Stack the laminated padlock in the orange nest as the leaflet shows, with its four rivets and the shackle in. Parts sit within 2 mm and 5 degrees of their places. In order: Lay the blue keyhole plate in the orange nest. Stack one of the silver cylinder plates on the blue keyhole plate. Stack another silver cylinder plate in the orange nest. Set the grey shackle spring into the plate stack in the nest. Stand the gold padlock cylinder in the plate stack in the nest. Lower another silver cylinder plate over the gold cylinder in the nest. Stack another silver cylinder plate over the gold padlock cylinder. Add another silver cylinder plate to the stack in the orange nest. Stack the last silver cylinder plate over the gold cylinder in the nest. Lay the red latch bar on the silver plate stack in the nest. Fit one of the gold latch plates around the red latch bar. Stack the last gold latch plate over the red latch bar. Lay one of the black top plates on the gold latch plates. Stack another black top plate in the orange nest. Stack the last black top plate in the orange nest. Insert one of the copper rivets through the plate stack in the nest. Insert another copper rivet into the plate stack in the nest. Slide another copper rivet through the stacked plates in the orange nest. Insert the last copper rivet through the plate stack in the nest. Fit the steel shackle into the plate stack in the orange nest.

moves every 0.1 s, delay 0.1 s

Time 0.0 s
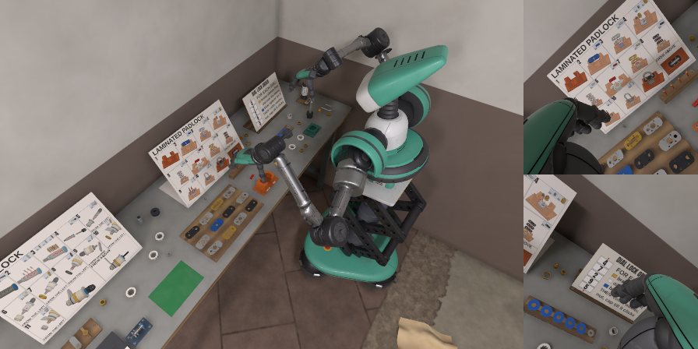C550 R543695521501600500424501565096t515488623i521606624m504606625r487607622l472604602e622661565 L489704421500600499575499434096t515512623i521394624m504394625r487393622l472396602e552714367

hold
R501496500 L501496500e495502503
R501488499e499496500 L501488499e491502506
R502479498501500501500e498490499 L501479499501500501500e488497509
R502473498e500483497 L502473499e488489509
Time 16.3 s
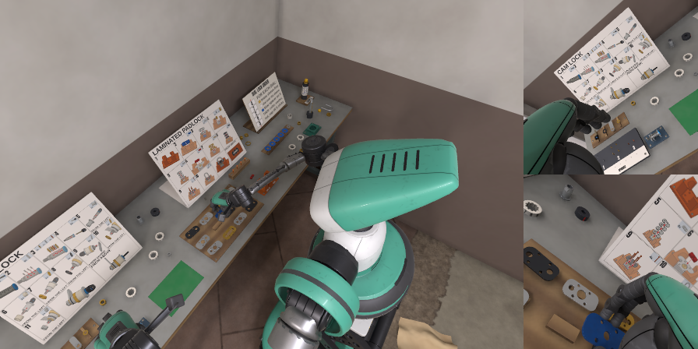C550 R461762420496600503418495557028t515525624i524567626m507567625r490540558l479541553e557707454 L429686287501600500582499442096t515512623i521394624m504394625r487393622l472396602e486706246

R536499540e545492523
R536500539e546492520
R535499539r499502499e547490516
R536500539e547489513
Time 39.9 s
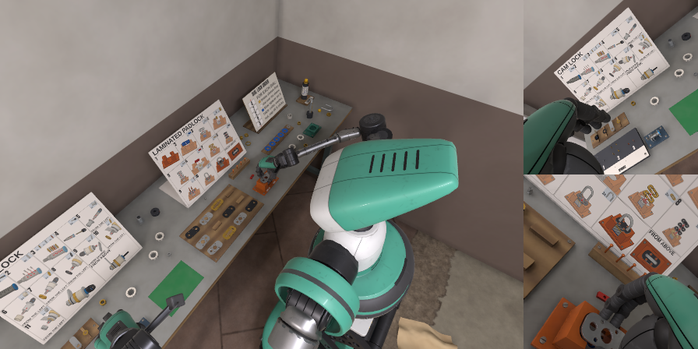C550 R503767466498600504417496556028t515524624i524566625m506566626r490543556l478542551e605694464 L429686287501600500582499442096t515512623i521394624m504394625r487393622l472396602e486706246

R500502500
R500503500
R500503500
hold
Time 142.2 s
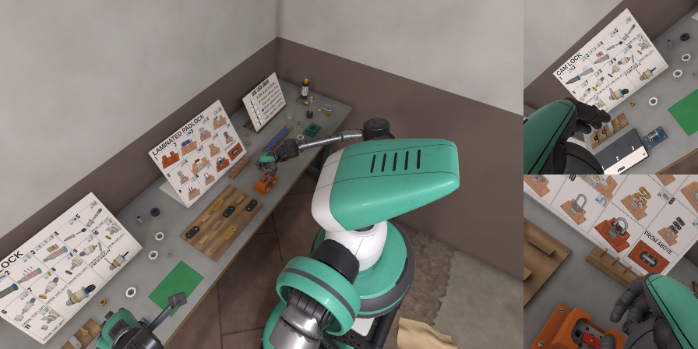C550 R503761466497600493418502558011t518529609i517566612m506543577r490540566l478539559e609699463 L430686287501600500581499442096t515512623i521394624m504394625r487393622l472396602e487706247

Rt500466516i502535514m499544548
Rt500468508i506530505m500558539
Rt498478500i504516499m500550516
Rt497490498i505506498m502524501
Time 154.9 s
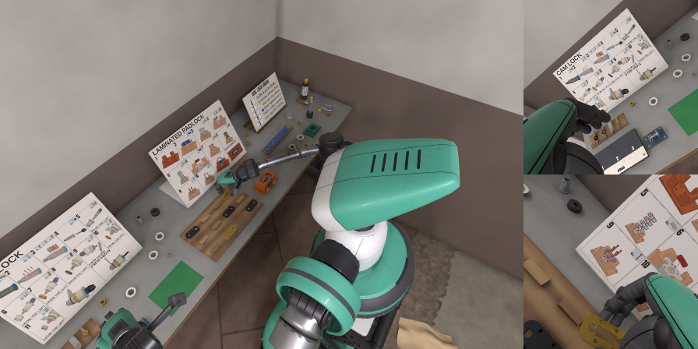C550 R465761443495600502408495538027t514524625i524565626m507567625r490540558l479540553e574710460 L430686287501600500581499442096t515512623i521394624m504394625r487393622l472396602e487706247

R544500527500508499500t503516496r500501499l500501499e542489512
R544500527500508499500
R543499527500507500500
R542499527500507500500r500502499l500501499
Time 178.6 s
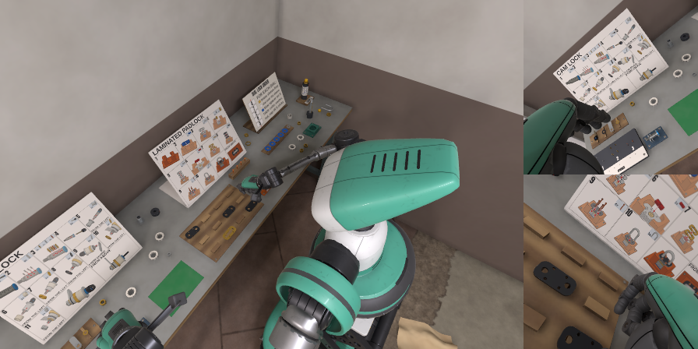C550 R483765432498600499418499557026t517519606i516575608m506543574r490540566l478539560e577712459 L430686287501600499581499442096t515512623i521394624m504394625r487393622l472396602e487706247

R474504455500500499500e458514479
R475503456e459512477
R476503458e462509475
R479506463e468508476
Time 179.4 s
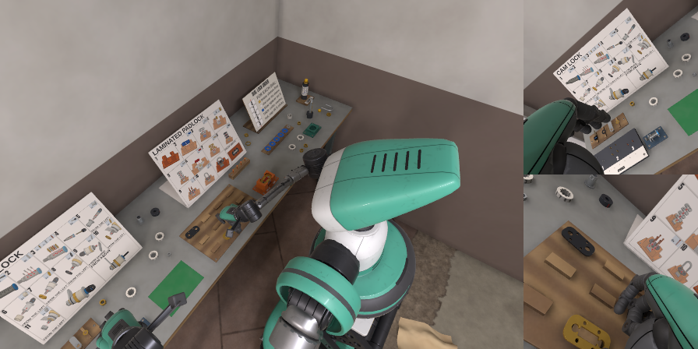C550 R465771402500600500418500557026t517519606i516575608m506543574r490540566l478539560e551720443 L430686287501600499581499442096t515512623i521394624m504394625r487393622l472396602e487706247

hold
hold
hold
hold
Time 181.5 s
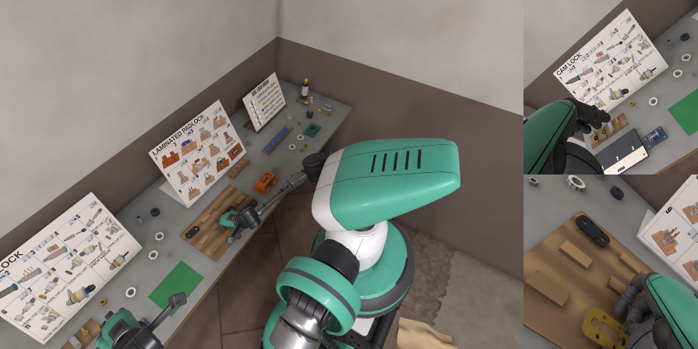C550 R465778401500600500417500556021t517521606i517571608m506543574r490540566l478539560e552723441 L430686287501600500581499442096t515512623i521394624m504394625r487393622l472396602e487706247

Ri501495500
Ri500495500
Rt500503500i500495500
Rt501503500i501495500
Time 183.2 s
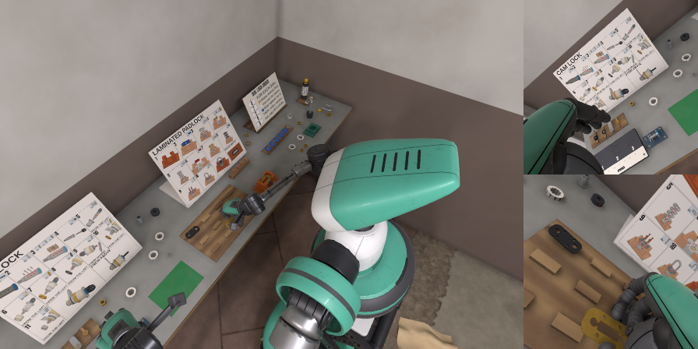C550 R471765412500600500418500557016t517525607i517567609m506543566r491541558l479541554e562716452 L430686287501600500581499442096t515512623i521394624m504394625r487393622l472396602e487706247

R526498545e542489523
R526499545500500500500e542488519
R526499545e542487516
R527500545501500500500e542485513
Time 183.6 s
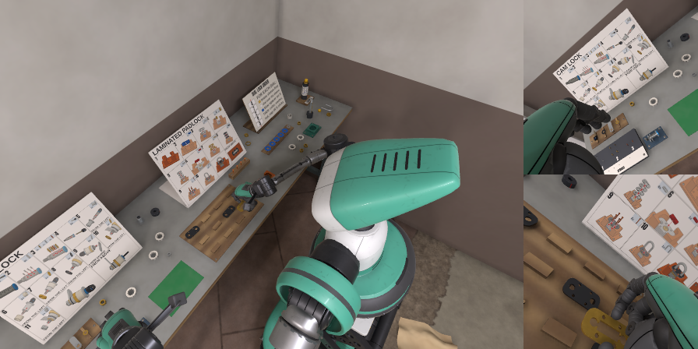C550 R482764431499600500418499557016t517525607i517567609m506544564r490542558l478541552e580711461 L430686287501600500581499442096t515512623i521394624m504394625r487393622l472396602e487706247

R526500545e541483511
R526499545
R526500544
R525499543500501500500
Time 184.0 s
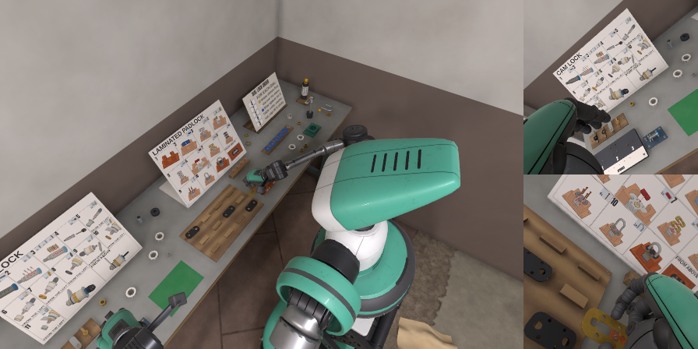C550 R493764450499600501418498557016t517525607i517567609m506544564r490542558l478541552e597704464 L430686287501600500581499442096t515512623i521394624m504394625r487393622l472396602e487706247

R522501538
R518505532
R513510522
R508512512
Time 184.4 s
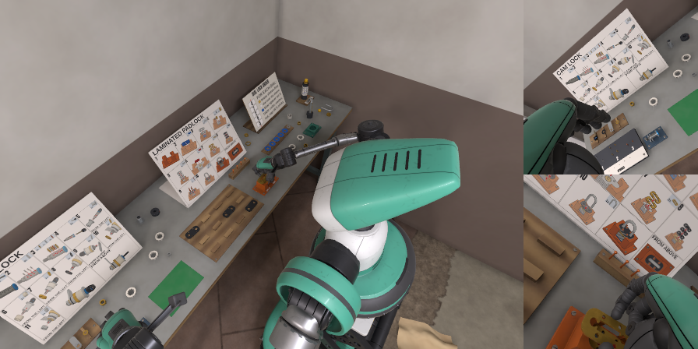C550 R502765465499600501418498558016t517525607i517567609m506544564r490542558l478541552e607700463 L430686287501600500581499442096t515512623i521394624m504394625r487393622l472396602e487706247

R503510505
hold
R500501500
hold
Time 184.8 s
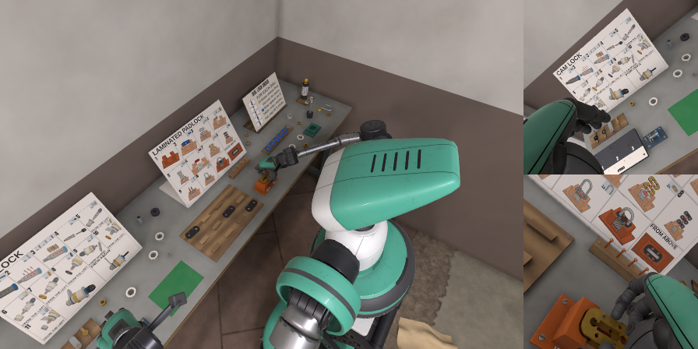C550 R503769467499600501418498558016t517525607i517567609m506544564r490542558l478541552e607701463 L430686287501600500581499442096t515512623i521394624m504394625r487393622l472396602e487706247

hold
R500501500496499503500
R501502501492499506500
R501502501493500505500
hold
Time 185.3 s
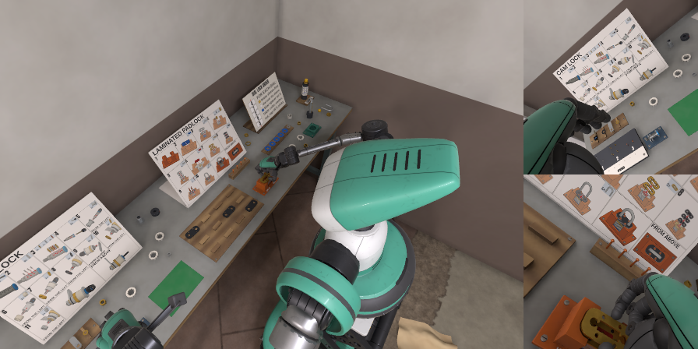C550 R503769467493600494418498557016t517525607i517567609m506544564r490542558l478541552e610700463 L430686287501600500581499442096t515512623i521394624m504394625r487393622l472396602e487706247

R500501500
R500502500
R500503499
R500503499
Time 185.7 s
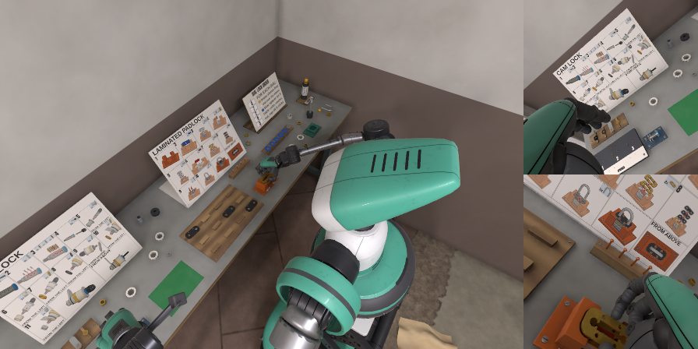C550 R503770467493599493418498558016t517525607i517567609m506544564r490542558l478541552e609700463 L430686287501600500581499442096t515512623i521394624m504394625r487393622l472396602e487706247

R500503500
R500502500
R500501500
hold
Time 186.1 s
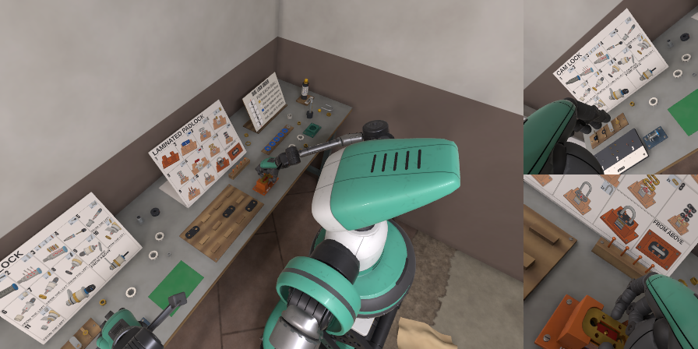C550 R503771467493599493418498558016t517525607i517567609m506544564r490542558l478541552e609700463 L430686287501600500581499442096t515512623i521394624m504394625r487393622l472396602e487706247

hold
hold
R500502500
R500504500t499502499i501495498
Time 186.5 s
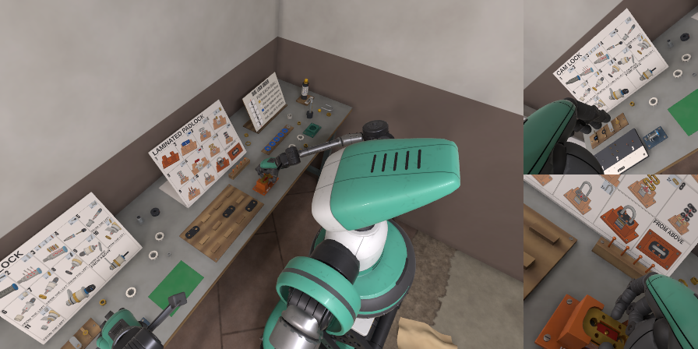C550 R503772467493599493418498558016t517525607i517567609m506544564r490542558l478541552e609701463 L430686287501600500581499442096t515512623i521394624m504394625r487393622l472396602e487706247

Rt499501499i500498499
Rt500499500i500501500
Rt500498500i500502500
Rt500497500i500502500
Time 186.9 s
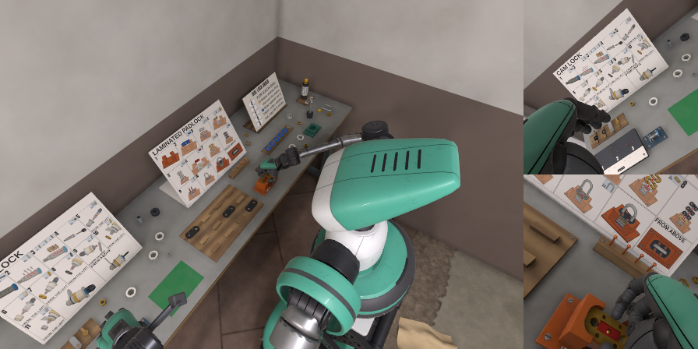C550 R503773467493599493418498558017t517524607i517567609m506544564r490542558l478541552e609701463 L430686287501600500581499442096t515512623i521394624m504394625r487393622l472396602e487706247

Rt499494500i499507500m500499503r500500502l500499502
Ri499507499m500500506r500499504l501498503
Ri499505499m500500506l500499502
Rm500500506l501498503
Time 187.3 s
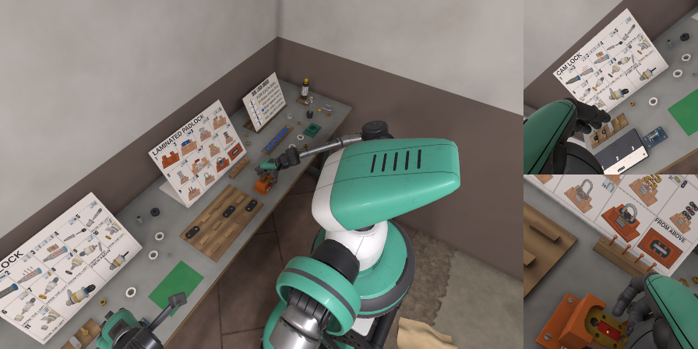C550 R503773467493599493418498558026t516519607i516574608m506544568r490541560l478540554e609701463 L430686287501600500581499442096t515512623i521394624m504394625r487393622l472396602e487706247

Rt500501500m500500504r500500502l501498503
R500498500m500500503r500500502
R500491499r500500502l500500502
R499484496r500500502
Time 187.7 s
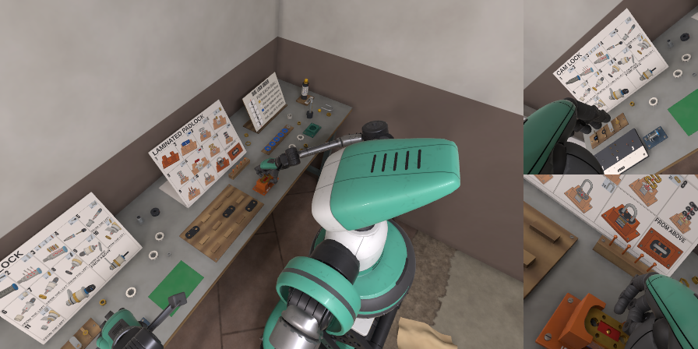C550 R503772467493599493418498558026t516519607i516575608m506544573r490540563l479538557e609700463 L430686287501600500581499442096t515512623i521394624m504394625r487393622l472396602e487706247

R494479487501500499500r500500502
R489480477r500500502l500501501
R482489465502500498500e477507503
R478500456503500497500e466514502
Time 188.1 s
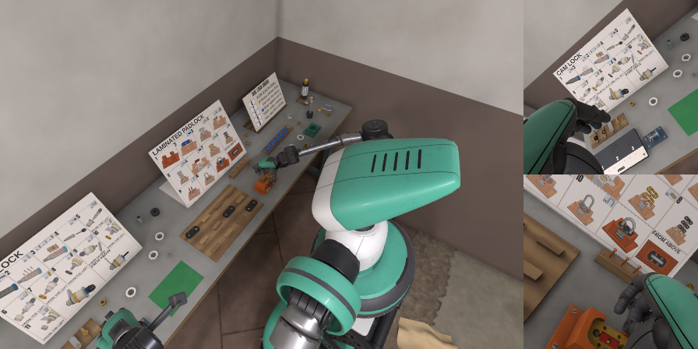C550 R500764460494600494418498558026t516519607i516575608m506544574r490540565l478539559e605701464 L430686287501600499581499442096t515512623i521394624m504394625r487393622l472396602e487706247

R476506452503500497500l501500501e458520498
R477508453503500497500e459521495
R480510460
R485512469502500498500
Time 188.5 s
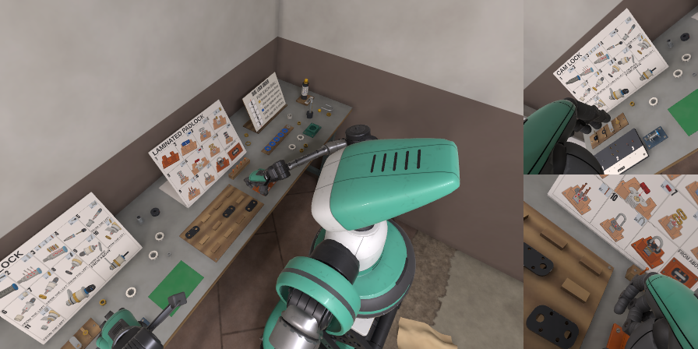C550 R490767441498600498418499557025t516519607i516575608m506544574r490540566l479539560e588709462 L430686287501600499581499442096t515512623i521394624m504394625r487393622l472396602e487706247

R491515481
R496514490
R499509497
hold
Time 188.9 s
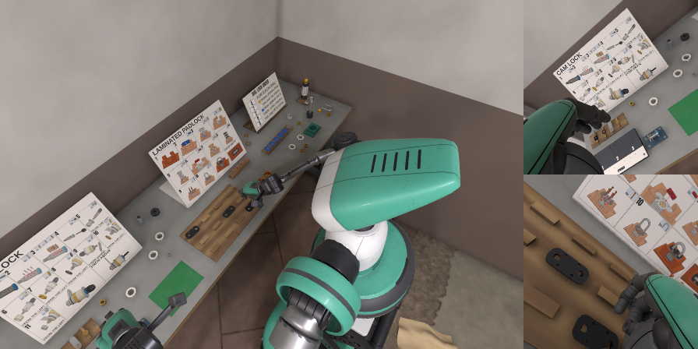C550 R487773433500600500418500558025t516519607i516575608m506544574r490540566l479539560e583714460 L430686287501600499581499442096t515512623i521394624m504394625r487393622l472396602e487706247

hold
hold
R500503500
R500506500
R500509500
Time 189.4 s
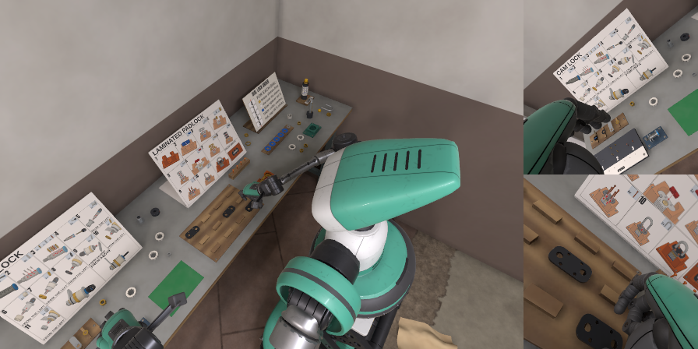C550 R487774434500600500418500558025t516519607i516575608m506544574r490540566l479539560e583714460 L430686287501600500581499442096t515512623i521394624m504394625r487393622l472396602e487706247

R500510501
R500510501
R500507500
hold
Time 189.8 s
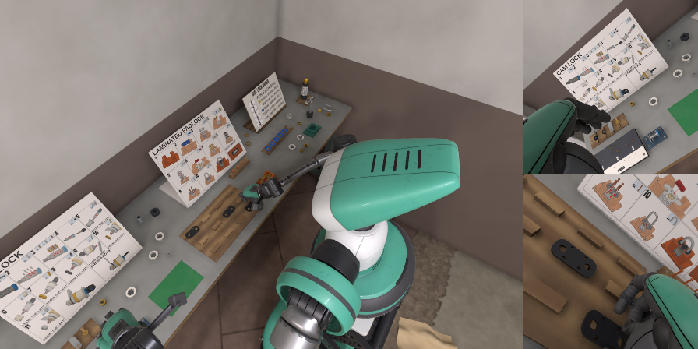C550 R487778434500600500418500558025t516519607i516575608m506544574r490540566l479539560e583716459 L430686287501600500581499442096t515512623i521394624m504394625r487393622l472396602e487706247

hold
R500500500t500502500i500497500
Rt501504500i501495500
Ri501495500
Ri501495500
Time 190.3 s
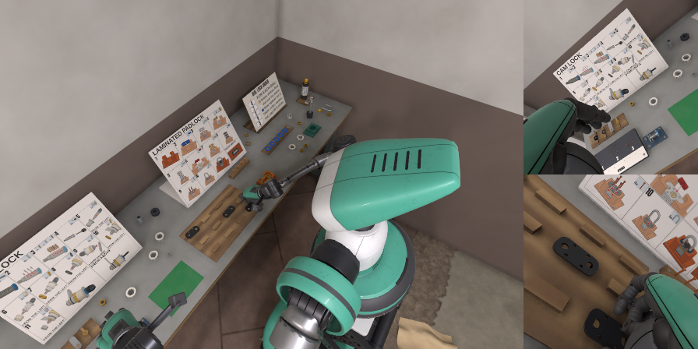C550 R487778434500600500418500558021t516522607i517572608m506544574r490540566l479539560e583716459 L430686287501600500581499442096t515512623i521394624m504394625r487393622l472396602e487706247

Ri500495500
Rt500502500i500495500
Rt500503500i500495500
Rt500501500i500499500
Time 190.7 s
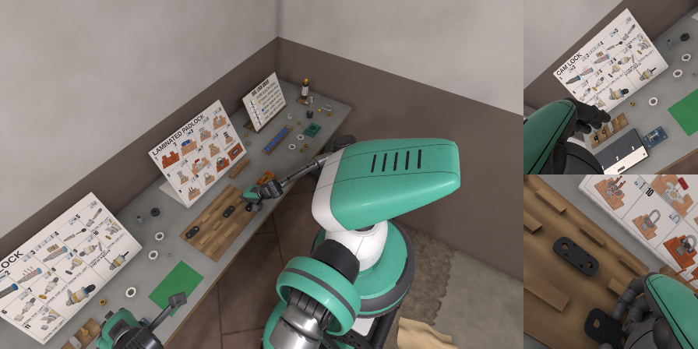C550 R487778434500600500418500558017t517524607i517566608m506544574r490540566l479539560e583716459 L430686287501600500581499442096t515512623i521394624m504394625r487393622l472396602e487706247

Rt500502499i500498499r500500499l500500499
Rt500503498i501496498m500500497r500500497l500500497
R501500500
R501497500t500504499i501494498m500500497r500500497l501500497
R500493500m500500497r500500497l501501497
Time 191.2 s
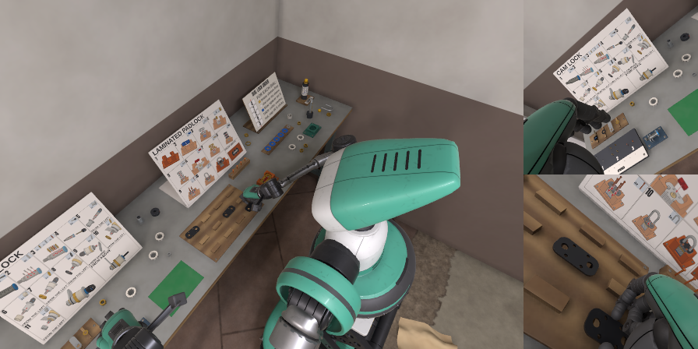C550 R487778434500600500418500558016t517525607i517567608m506544571r490540563l479539557e583716459 L430686287501600500581499442096t515512623i521394624m504394625r487393622l472396602e487706247

R500486501m500500497
R501480503t500504498m500500497r500500497l500500498e501490505
R505474511501500500500m500500497r500500497l500501498e507485508
R509472519e515482509
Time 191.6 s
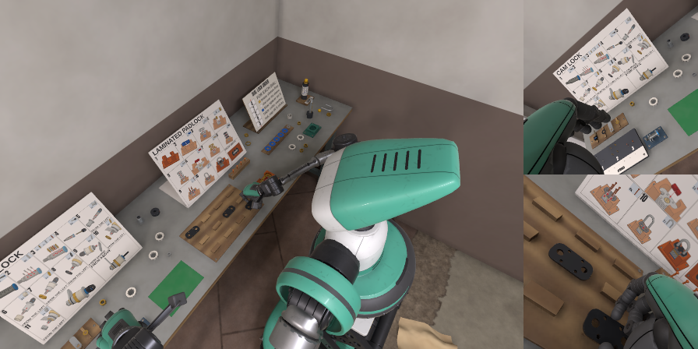C550 R487772435500600500418500558016t517525607i517566608m506544568r490540560l479540554e584712461 L430686287501600499581499442096t515512623i521394624m504394625r487393622l472396602e487706247

R516479532m500500497r500501498
R521488543
R524495548500500501500
R524498547
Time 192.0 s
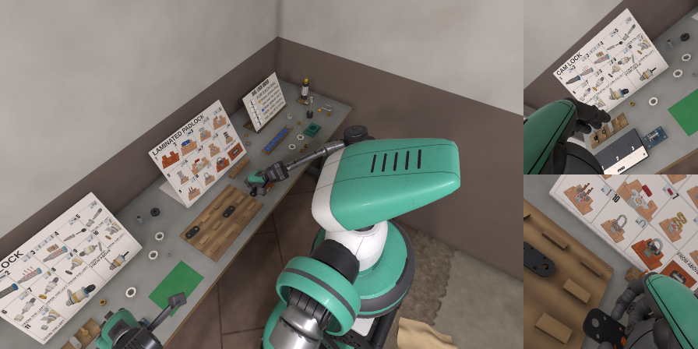C550 R494764449499600501418499557016t518525607i517567609m506544564r490541558l479541553e598704464 L430686287501600500581499442096t515512623i521394624m504394625r487393622l472396602e487706247

R521502540r499501499l500501499
R516506532501500500500
R510511520
R505512510
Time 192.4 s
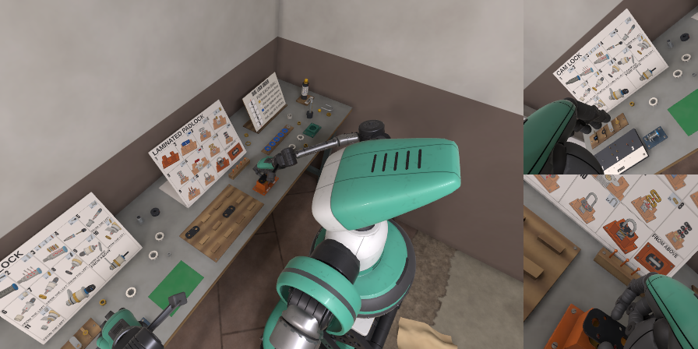C550 R502766465498600501418498557016t518525607i517567609m506544564r490542557l478542552e607700463 L430686287501600500581499442096t515512623i521394624m504394625r487393622l472396602e487706247

R502509504
hold
hold
hold
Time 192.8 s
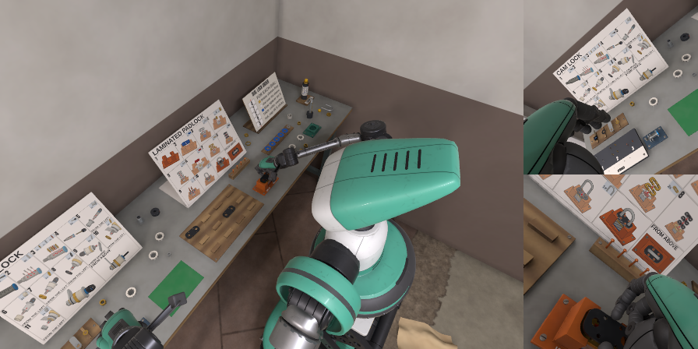C550 R503769467498600501418498558016t518525607i517567609m506544564r490542557l478542552e607701463 L430686287501600500581499442096t515512623i521394624m504394625r487393622l472396602e487706247

hold
hold
R500499499
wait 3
R500501500497498502500
R500502501495497504500
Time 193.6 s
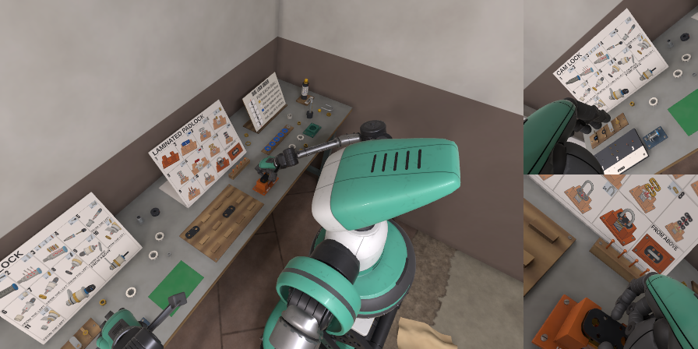C550 R503769466497600500418498557016t518525607i517567609m506544564r490542557l478542552e607701463 L430686287501600500581499442096t515512623i521394624m504394625r487393622l472396602e487706247

R500501501496498503500
R500501500
R500502500
R500503500
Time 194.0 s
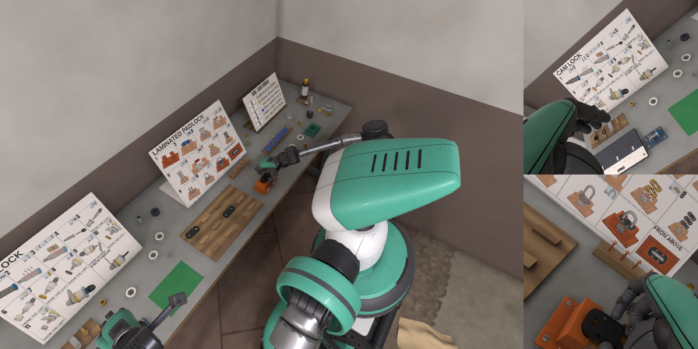C550 R503770466495600496417498555016t518525607i517567609m506544564r490542557l478542552e609700463 L430686287501600500581499442096t515512623i521394624m504394625r487393622l472396602e487706247

R500503500
R500502500
R500502499
R500502499t498503498i501494497
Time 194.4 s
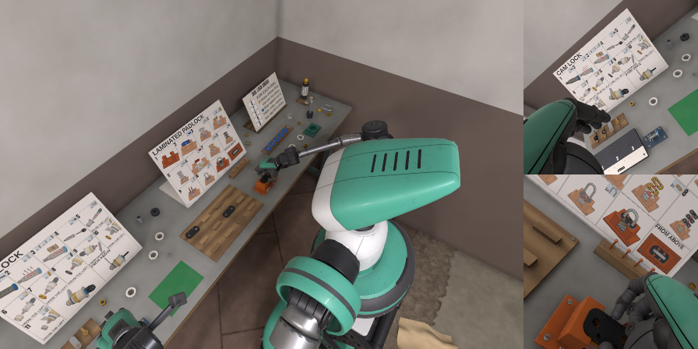C550 R503771466495600496417498555016t518525607i517567609m506544564r490542557l478542552e608701463 L430686287501600500581499442096t515512623i521394624m504394625r487393622l472396602e487706247

R500502500
R500501500
R500500500500499500500
R500499500
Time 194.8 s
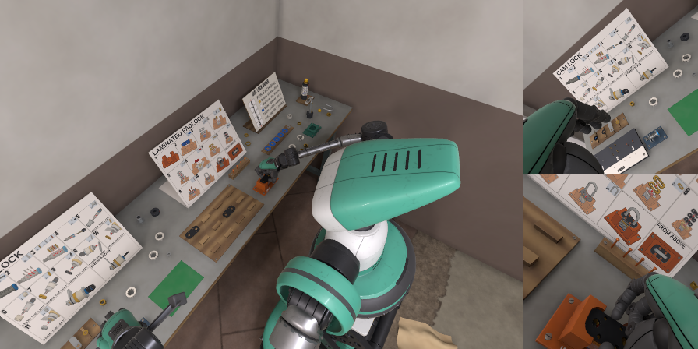C550 R503772466495600496416498555016t517525607i517567608m506544564r490542557l478542552e608701463 L430686287501600500581499442096t515512623i521394624m504394625r487393622l472396602e487706247

hold
hold
R500500500
R500501500t500502499i501495498
Rt500501499i500498499
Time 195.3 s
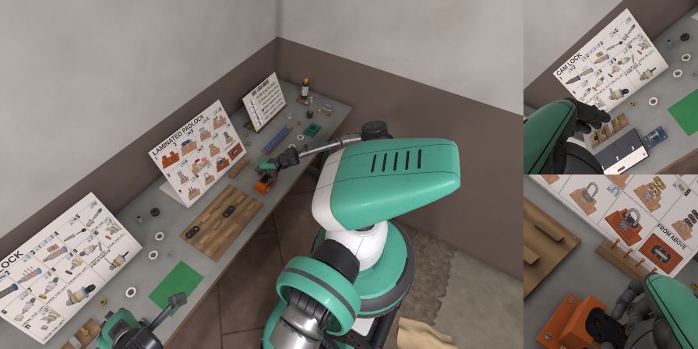C550 R503772466495600496416497555016t517525607i517567608m506544564r490542557l478542552e608701463 L430686287501600500581499442096t515512623i521394624m504394625r487393622l472396602e487706247

Rt500499500i500501500
Rt500498500i500502500
Ri500503500
Rt499496500i499505500m500500502r500500501l500499501
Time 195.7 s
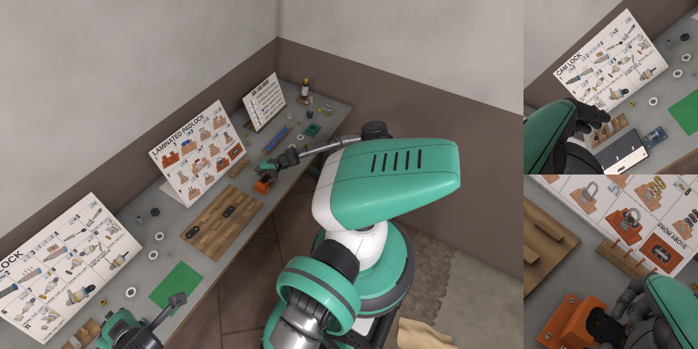C550 R503772466495600496416498555018t517523607i517569608m506544564r490542557l478542552e608701463 L430686287501600500581499442096t515512623i521394624m504394625r487393622l472396602e487706247

Rt499495499i499507499m500499505r500500502l500498503
Ri499505499m500499507r500499506l500499503
Rm500500506l501498503
Rm500500505r500500504l501498503
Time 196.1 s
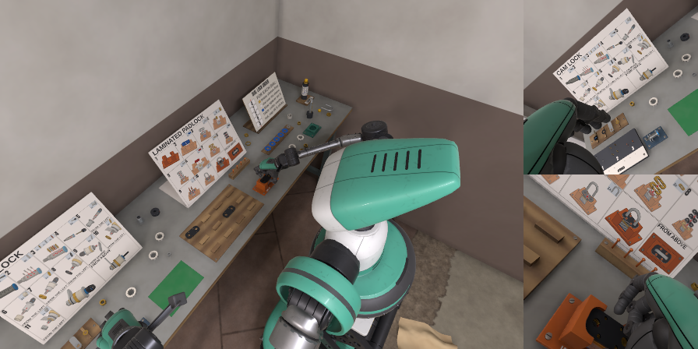C550 R503772466495600496416498555026t516519606i516575608m506543571r490541562l478540555e608701463 L430686287501600500581499442096t515512623i521394624m504394625r487393622l472396602e487706247

R500499500r500500502l501499503
R500492499m500500502r500500502
R498484497r500500502
R491479491l500500502e493495503
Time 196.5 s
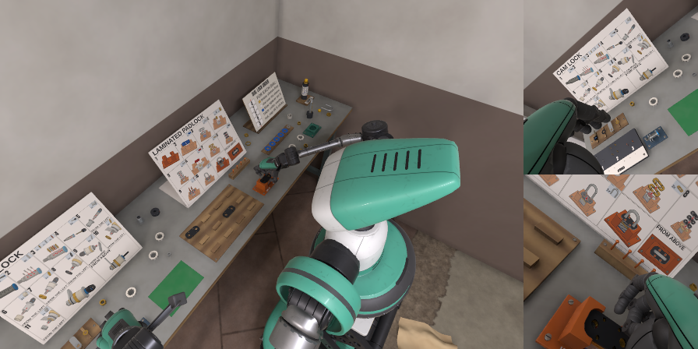C550 R502769466495600496416497555026t516518606i516575608m506543574r490541565l479539558e609700463 L430686288501600499581499442096t515512623i521394624m504394625r487393622l472396602e487706247

R483480483500501500500r500499501e484499504
R473489474501501499500
R467498467
R464503463501501498500
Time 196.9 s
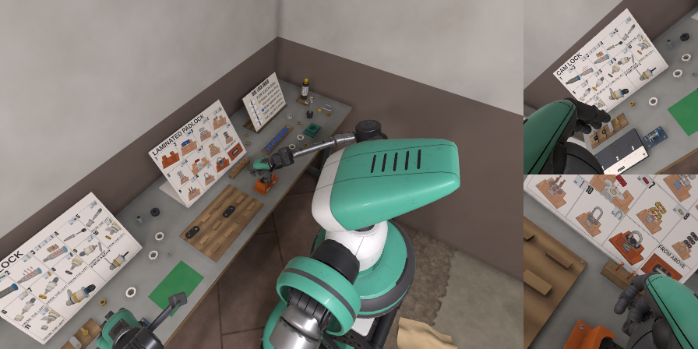C550 R492764456496600497417498555026t516518606i516575608m506543574r490540566l478539560e598703464 L430686287501600499581499442096t515512623i521394624m504394625r487393622l472396602e487706247

R463505462
R463505463501501499500
R463505463501500499500e452513487
R464504463502500499500e453510484
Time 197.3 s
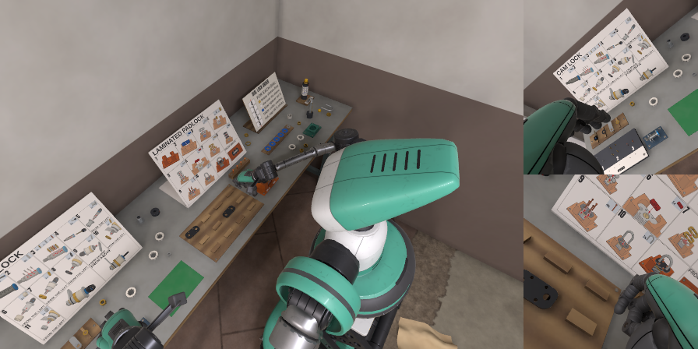C550 R477766440498600498417500556026t516518606i516575608m506543574r490540566l478539560e578711460 L430686288501600499581499442096t515512623i521394624m504394625r487393622l472396602e487706247

R466505465502501499500e456509482
R472509470
R478511477
R487512487500500500500
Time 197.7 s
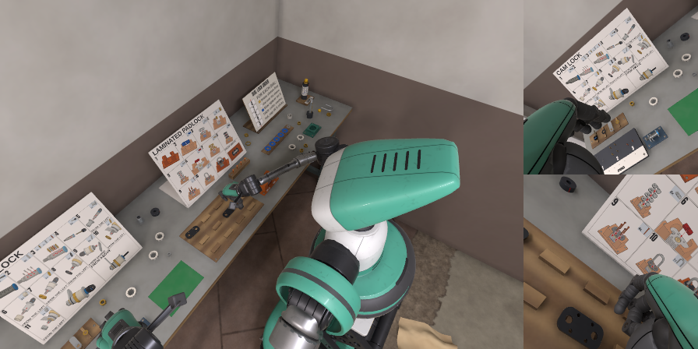C550 R464769428500600500418500557026t516518606i516575608m506543574r490540566l478539560e562715453 L430686287501600499581499442096t515512623i521394624m504394625r487393622l472396602e487706247

R494512494
R499508498500500500500
R500503499
hold
